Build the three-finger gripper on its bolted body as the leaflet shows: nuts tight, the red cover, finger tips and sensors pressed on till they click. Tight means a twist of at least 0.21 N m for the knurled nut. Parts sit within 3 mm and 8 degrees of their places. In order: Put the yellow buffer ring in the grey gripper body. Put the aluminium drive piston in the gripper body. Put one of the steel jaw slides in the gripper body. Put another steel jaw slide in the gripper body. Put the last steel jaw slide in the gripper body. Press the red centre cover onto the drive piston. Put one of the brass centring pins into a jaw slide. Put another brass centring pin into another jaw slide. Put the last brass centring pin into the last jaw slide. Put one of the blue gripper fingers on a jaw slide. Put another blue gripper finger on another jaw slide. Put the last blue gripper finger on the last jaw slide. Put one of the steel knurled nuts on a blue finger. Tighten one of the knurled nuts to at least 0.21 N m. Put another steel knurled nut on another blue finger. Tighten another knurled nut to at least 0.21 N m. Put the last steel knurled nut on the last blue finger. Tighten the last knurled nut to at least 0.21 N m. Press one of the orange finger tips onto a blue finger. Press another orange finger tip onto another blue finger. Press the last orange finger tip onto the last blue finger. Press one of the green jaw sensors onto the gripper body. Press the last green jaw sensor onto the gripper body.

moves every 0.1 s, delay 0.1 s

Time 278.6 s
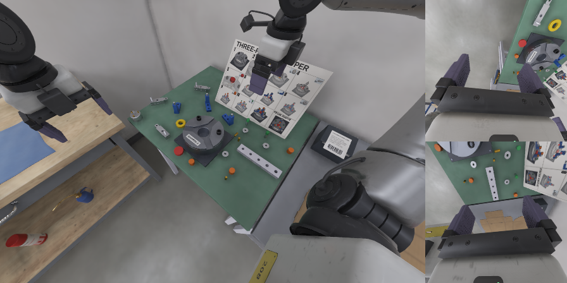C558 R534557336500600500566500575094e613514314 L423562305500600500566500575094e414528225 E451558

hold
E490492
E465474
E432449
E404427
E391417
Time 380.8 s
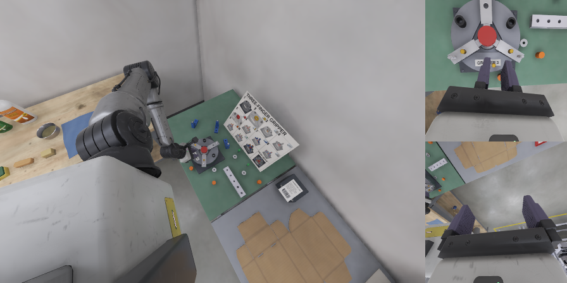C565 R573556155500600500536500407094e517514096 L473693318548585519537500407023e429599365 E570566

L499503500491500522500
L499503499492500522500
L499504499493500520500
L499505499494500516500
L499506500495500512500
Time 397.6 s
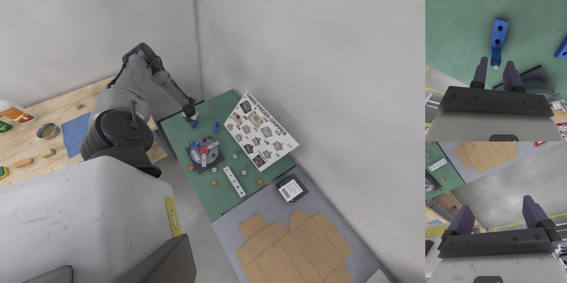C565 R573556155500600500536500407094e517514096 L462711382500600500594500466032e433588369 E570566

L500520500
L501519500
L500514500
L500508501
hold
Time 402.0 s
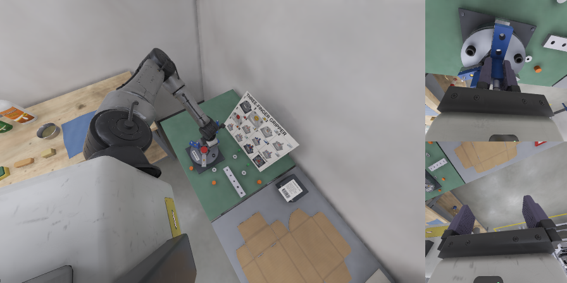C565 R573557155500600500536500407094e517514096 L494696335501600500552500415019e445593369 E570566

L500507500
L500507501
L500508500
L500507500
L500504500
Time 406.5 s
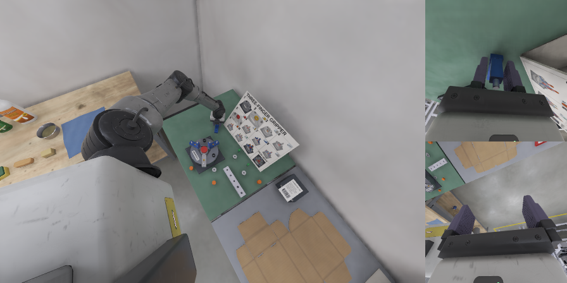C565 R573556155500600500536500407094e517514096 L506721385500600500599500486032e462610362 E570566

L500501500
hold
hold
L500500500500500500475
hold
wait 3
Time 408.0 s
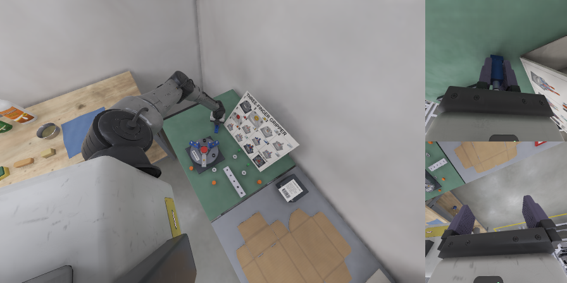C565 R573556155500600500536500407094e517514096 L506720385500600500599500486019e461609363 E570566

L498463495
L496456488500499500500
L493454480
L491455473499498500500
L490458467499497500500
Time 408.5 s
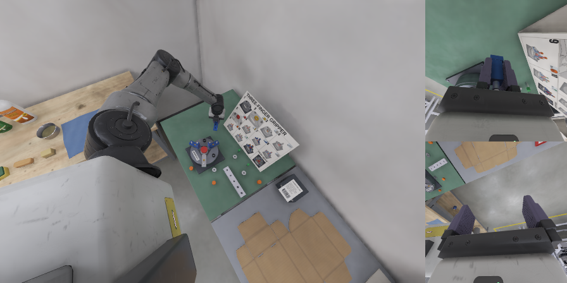C565 R573556155500600500536500407094e517514096 L503699378500600501599500487019e450595369 E570566

L488462463499497500500
L487466459499497500500
L486470456500497500500
L486475454500497501500
L485480452499497501500
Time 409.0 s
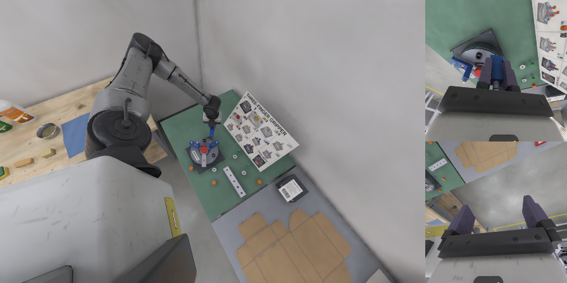C565 R573556155500600500536500407094e517514096 L497680356500600501600500493019e437582371 E570566

L484485450499497500500
L483492450499496500500
L483503450499496500500e509510499
L485513452500497500500
L488525461500497500500
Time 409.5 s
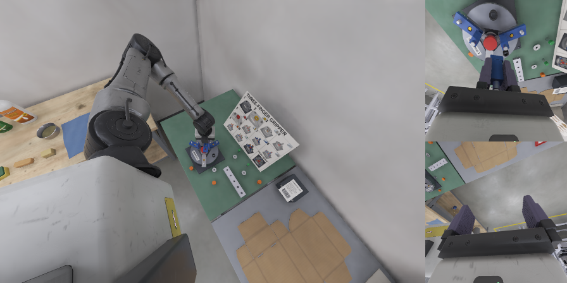C565 R573556155500600500536500407094e517514096 L488676329500600500600500500019e435583371 E570566

L491535472
L495533485
L498525494
L499513499
hold
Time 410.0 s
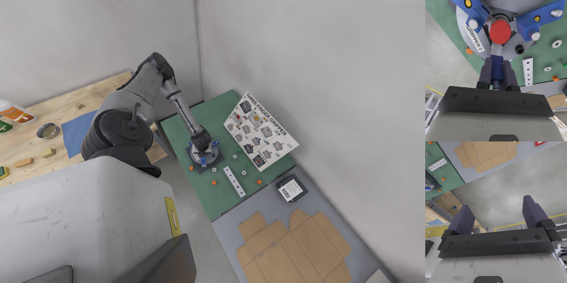C565 R573556155500600500536500407094e517514096 L485692318500600500600500502019e443596368 E570566

hold
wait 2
L500503500500499500500
L500506500
L501507500
L501507501
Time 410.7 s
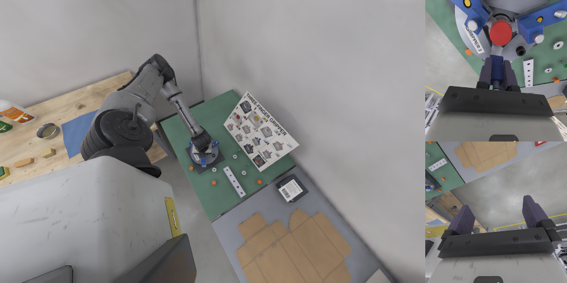C565 R573556155500600500536500407094e517514096 L485694318500600500600500503019e443598368 E570566

L500508500
L500508499
L500508500
L500507501
L500507500
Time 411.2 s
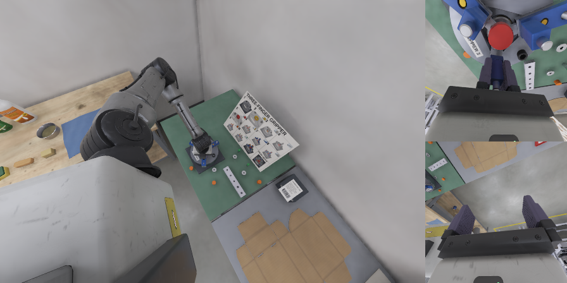C565 R573556155500600500536500407094e517514096 L485698318500600500600500503019e444600367 E570566

L500507500
L500504500
L500501500
hold
hold
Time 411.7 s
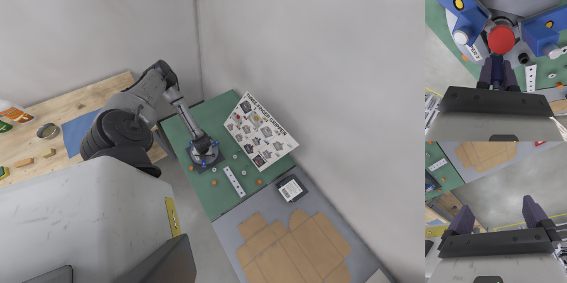C565 R573556155500600500536500407094e517514096 L485701318500600500600500503019e445602366 E570566

L500500500500500500510
hold
hold
hold
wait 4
L500488500500500500511e500492503
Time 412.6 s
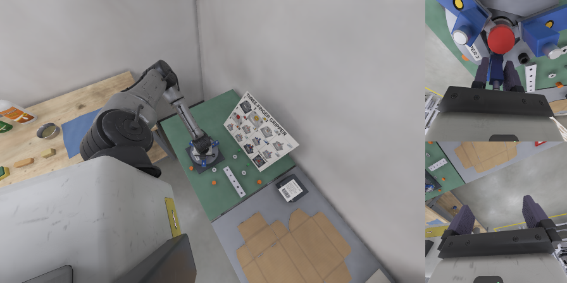C565 R573556155500600500536500407094e517514096 L485701318500600500600500503029e445602366 E570566

L500476500
L504464501
L509460501
L524474503
L539494504
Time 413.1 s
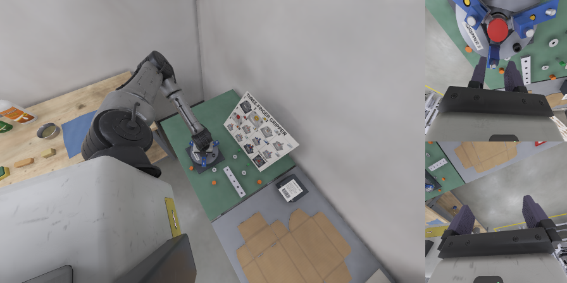C565 R573557155500600500536500407094e517514096 L488685319500600500600500503040e444594369 E570566

L545513504e534515495
L542527504
L540535505500499500500
L538537504
L537537504500500500500
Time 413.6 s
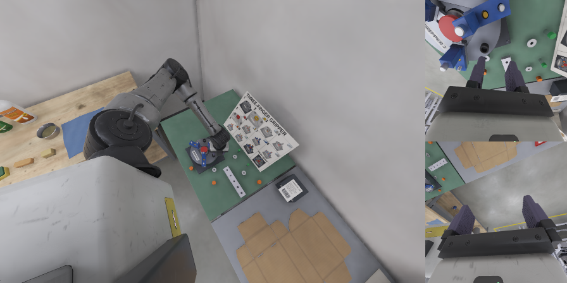C565 R573557155500600500536500407094e517514096 L509695322500600500600500503040e458602366 E570566

L537536504e534522482
L537535504
L536531504
L528522503
L521513503
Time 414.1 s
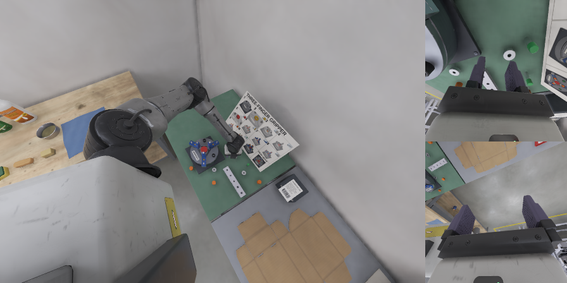C565 R573556155500600500536500407094e517514096 L529714324499600500600501503040e476615356 E570566

L512506502
hold
hold
hold
L500506500
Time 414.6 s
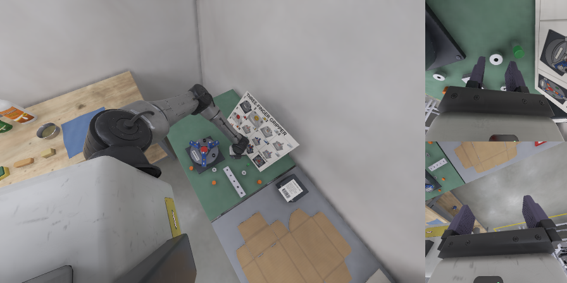C565 R573556155500600500536500407094e517514096 L535718325500600500600500503040e481618352 E570566

L500512500
L500515499
L500514500
L499511500
L500507500
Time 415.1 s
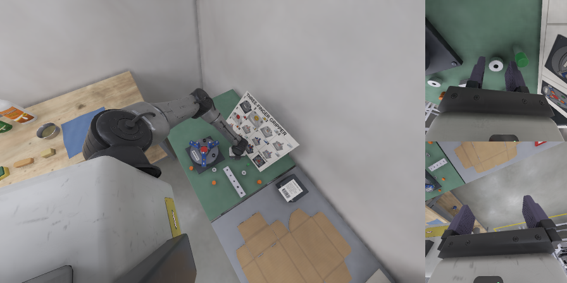C565 R573556155500600500536500407094e517514096 L535724325500600500600500503040e482621349 E570566

hold
L500501500
hold
hold
L500500500500500500473
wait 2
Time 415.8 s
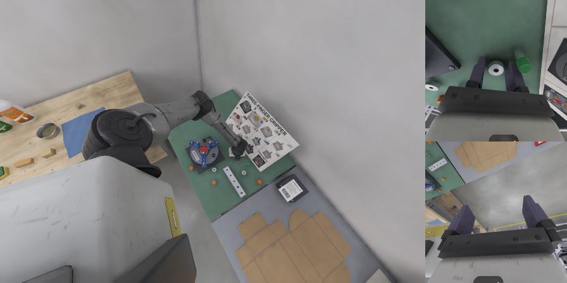C565 R573556155500600500536500407094e517514096 L535726325500600500600500503040e482622348 E570566

hold
hold
hold
hold
hold
L498489501500498500500e499491507
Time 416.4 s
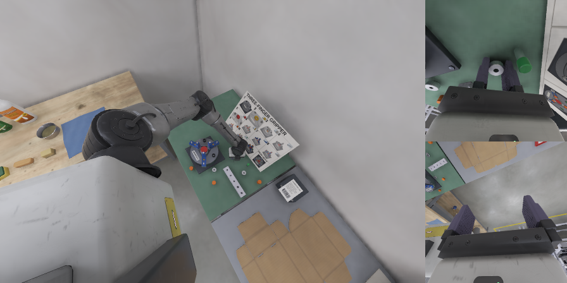C565 R573556155500600500536500407094e517514096 L535726325500600500600500503026e482622348 E570566

L496478502500495500500
L491470507501486500500
L484467509500477500500
L479467511500470500500
L476469514500465500500e469482520
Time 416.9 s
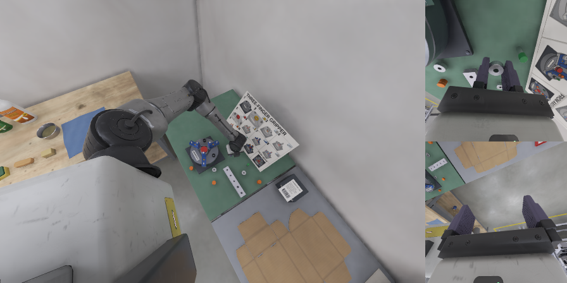C565 R573557155500600500536500407094e517514096 L530712327500600500596500529026e475615356 E570566

L474472514500462500500e469481518
L475475514499463500500e468485514
L481483510499472500500e466499505
L488490505500482500500e465517494
L491494503500486500500e463527486
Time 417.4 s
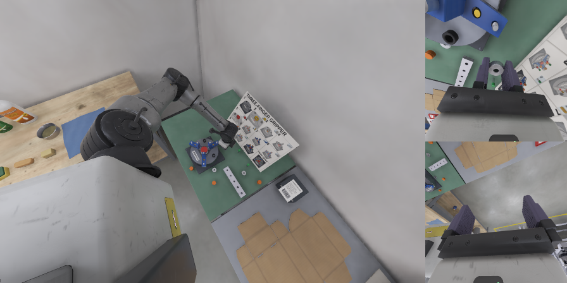C565 R573557155500600500536500407094e517514095 L518699334500600500561500579026e457608363 E570566

L491494505500486500500e463529482
L491493507500486500500e466529478
L491493506501486500500e468529475
L489495507501483500500e468533467
L488496508500480500500e468538457
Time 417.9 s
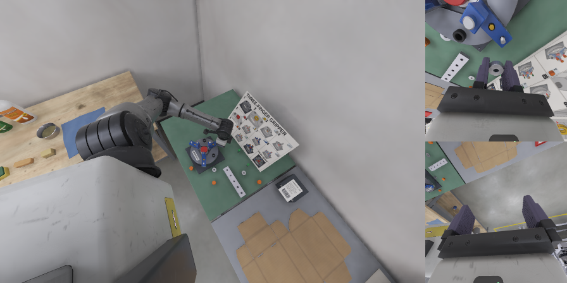C565 R573556155500600500536500407094e517514096 L512695337500600500534500594026e434627349 E570566

L486497509500479500500e473538451
L486499509501479500500e480534451
L487505508501481500500e488528456
L491508505501485500500e495520466
L497506502e499510483
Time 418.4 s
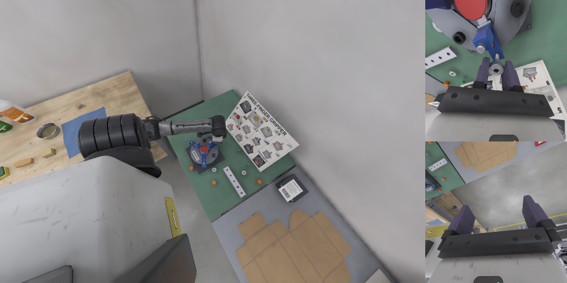C565 R573557155500600500536500407094e517514096 L504696341500600500501500600026e425641328 E570566

L501501501500498500500
L502499501500500500500
hold
L501501499
L502502499e502504494
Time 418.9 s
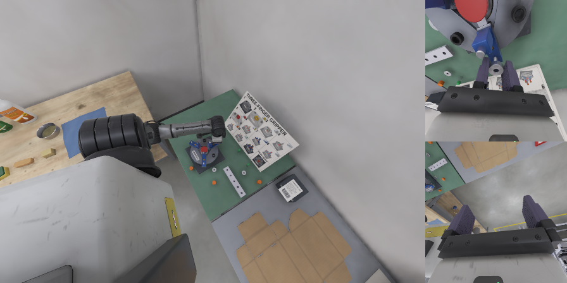C565 R573556155500600500536500407094e517514096 L504697341500600500497500600026e425644324 E570566

L503503499500500499500e503507490
L502503498e503507489
L500504500e503506490
L500505500e503505490
L500506500e503505490
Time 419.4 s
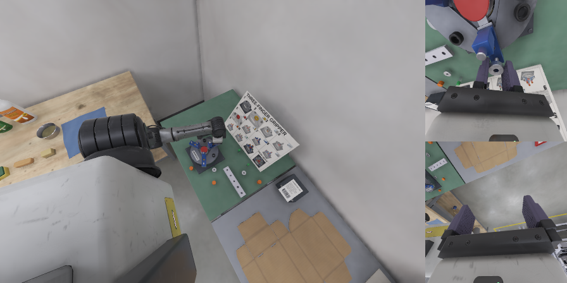C565 R573556155500600500536500407094e517514096 L505699341500600500497500600026e426647318 E570566

L501506500e504506490
L501506499e503505491
hold
hold
hold
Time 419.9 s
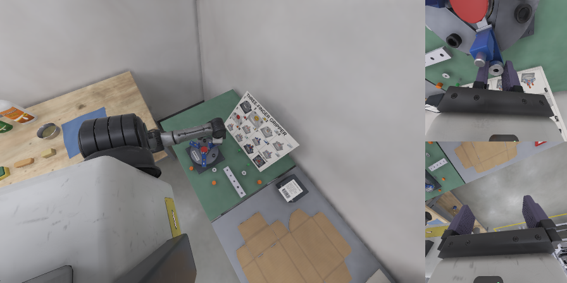C565 R573557155500600500536500407094e517514096 L505701341500600500497500600026e427649315 E570566

L501502500500523500500e500499503
L501502500500546500500
L501502500500554500500
L501502500500554500500
L501502500501554500500
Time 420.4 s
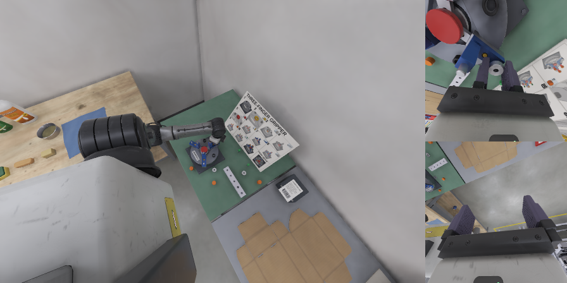C565 R573557155500600500536500407094e517514096 L505701341500600500558500582026e426645322 E570566

L501502500501555500500
L501502499500555500500e503476533
L501502499500555500500
L501502499500555499500
L501502499500555500500
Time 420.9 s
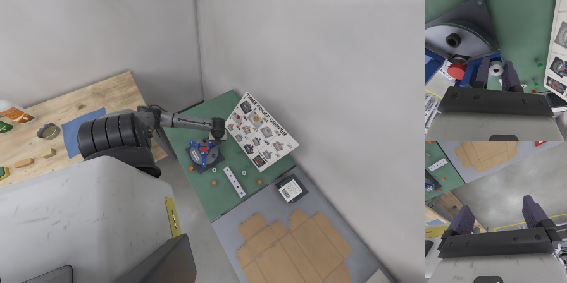C565 R573557155500600500536500407094e517514096 L505701341500600500600500493026e426634339 E570566

L501502499500555500500
L501502499500554500500
L501502499500554500500
L501502499500555500500
L501502499500555500500
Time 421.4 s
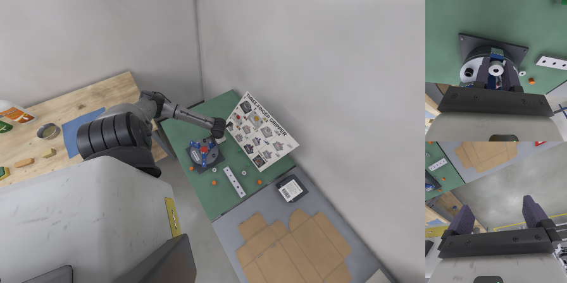C565 R573557155500600500536500407094e517514096 L505701341500600500535500406026e431622352 E570566

L501502499500555500500
L501502499500555500500
L500502499500554499500
L500502499501554499500
L500502499501555500500
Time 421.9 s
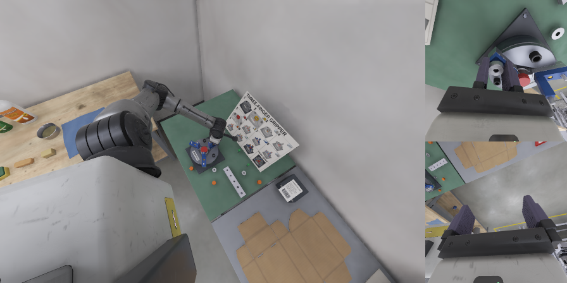C565 R573557155500600500536500407094e517514096 L505701341500600500446500416026e435617357 E570566

L501502499500555500500
L500502499500555500500
L500502499501555499500
L500502499501554499500
L501502500500554500500
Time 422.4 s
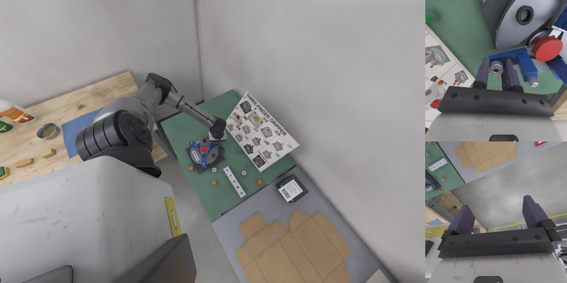C565 R573557155500600500536500407094e517514096 L505701341500600500401500513026e439611361 E570566

L501502500500555500500
L500502500500555499500
L500502500500555499500
L501502499500555500500
L501502500500554500500e509492505
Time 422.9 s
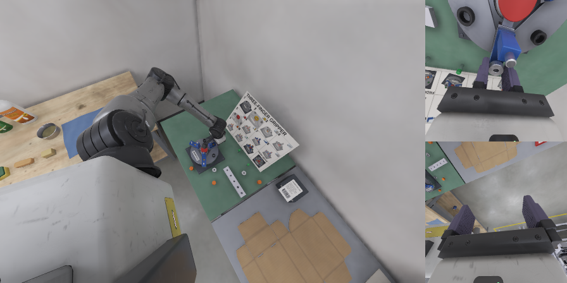C565 R573557155500600500536500407094e517514096 L505701341500600500461500592026e443607364 E570566

L501502500500554500500
L501502500500551500500
L501502499500532499500
hold
L501502499500502500500
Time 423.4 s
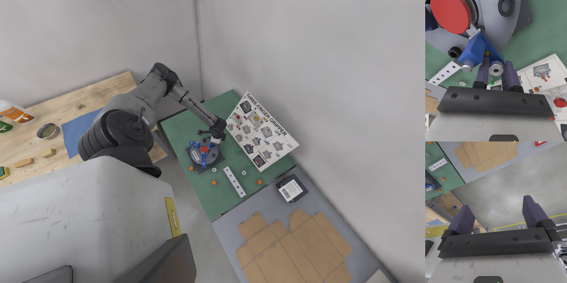C565 R573557155500600500536500407094e517514096 L505701341500600500528500596026e445604365 E570566

hold
hold
L501502499500500499510
L501502499500500499506
hold
hold
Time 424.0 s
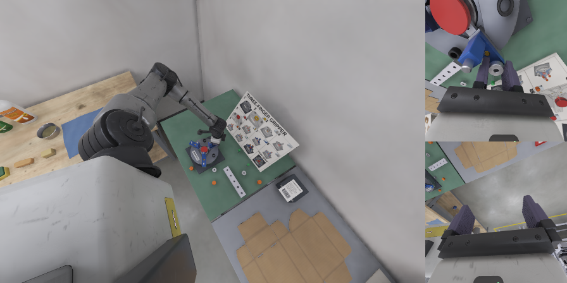C565 R573557155500600500536500407094e517514096 L505701341500600500529500596030e446604365 E570566

L499501500500496500500
L499500501500477500500
L500499500500457500500
L500500499500448500500
L500500500500446500500
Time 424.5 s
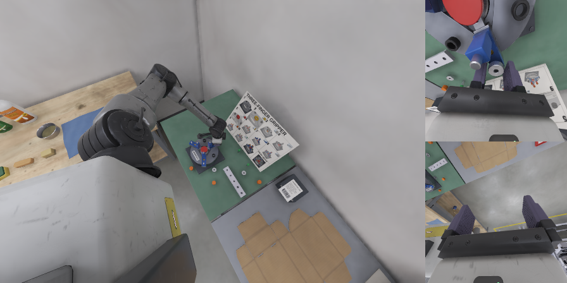C565 R573556155500600500536500407094e517514096 L505701341501600500485500599032e444606364 E570566

L500500500500446500500
L500500500500446500500
L500500500500446500500
L500500500500446500500
L500500500500446500500
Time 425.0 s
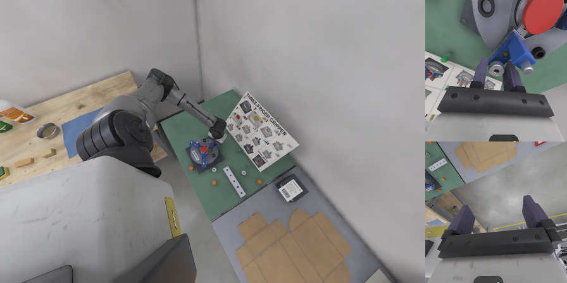C565 R573556155500600500536500407094e517514096 L505701341500600500407500537032e440610362 E570566

L500500500500446500500
L500500500500446500500
L500500500500446500500
L500500500500447500500
L500500500500446499500
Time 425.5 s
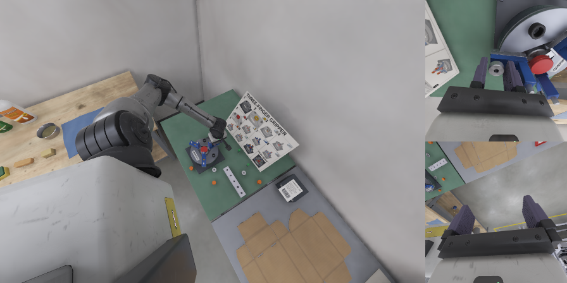C565 R573556155500600500536500407094e517514096 L505701341500600500420500439032e437614359 E570566

L500500500500446499500
L500500500500446500500
L500500500499446500500
L500501499499446500500
L500500500500446500500e494510491
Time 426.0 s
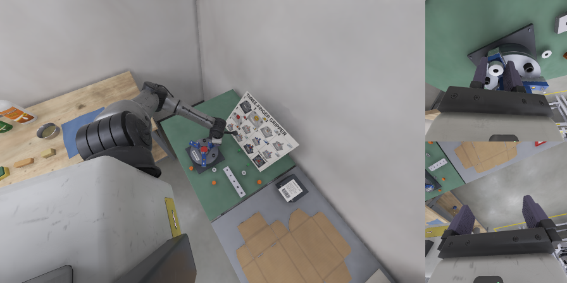C565 R573556155500600500536500407094e517514096 L505701341500600500501500400032e433618355 E570566

L500500500500447500500
L500500500500447500500
L500501499500446500500
L500500500500446500500
L500500500500446500500
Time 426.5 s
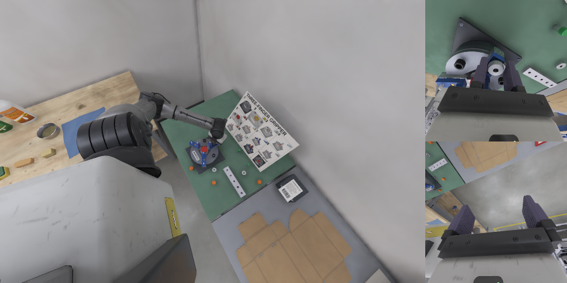C565 R573557155500600500536500407094e517514096 L505701341500600500586500449032e429626349 E570566

L500500500500446500500
L500500500500446500500
L500500500500446500500
L500500500500446500500e497520474
L500500499500447500500
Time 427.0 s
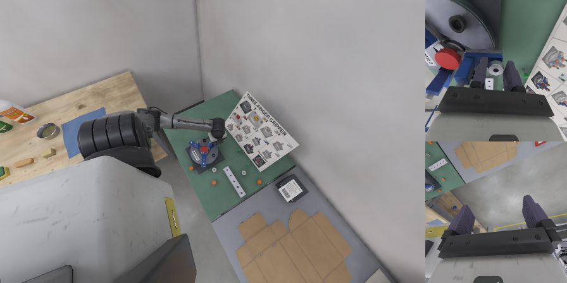C565 R573557155500600500536500407094e517514096 L505701341500600500582500557032e425638333 E570566

L501500500500447500500
L501500499500446500500e505526458
L500500500500450500500e510528448
L500501500501469500500
L500501499
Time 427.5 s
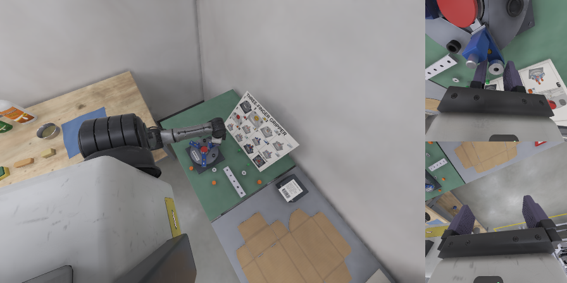C565 R573556155500600500536500407094e517514096 L505701341501600499500501600032e428650312 E570566

L500499502501499501500
hold
hold
L500500500500501499480
hold
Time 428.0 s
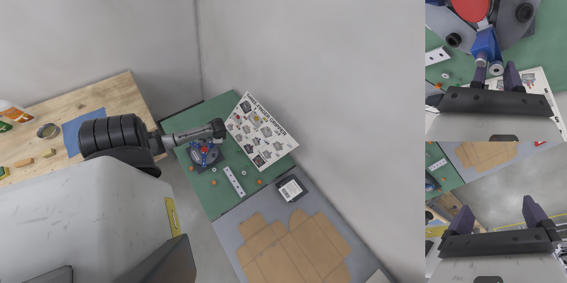C565 R573557155500600500536500407094e517514096 L505701341500600500496500600032e429651312 E570566

L500500500500500500500
hold
hold
hold
L500500499500504500500e502502497
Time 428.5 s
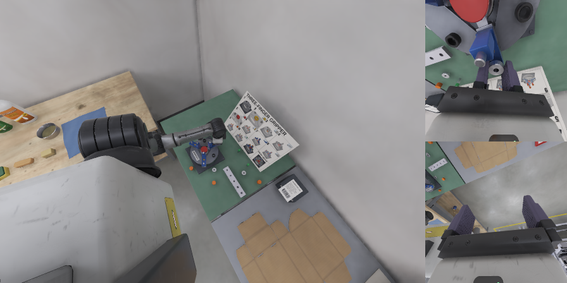C565 R573557155500600500536500407094e517514096 L505701341500600500497500600026e429651312 E570566

L500500499500523500500e500500501
L500500500500543500500
L500500500500552500500
L500500500500554500500
L501500500500554500500
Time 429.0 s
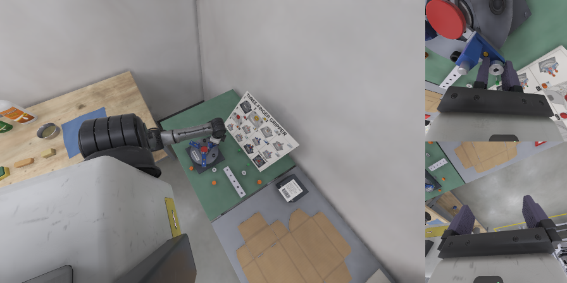C565 R573557155500600500536500407094e517514096 L505701341501600500549500587026e427647319 E570566

L501500500501554500500
L501500500501554500500e501477534
L501500500500554500500
L501500500500554500500
L501500500501554500500
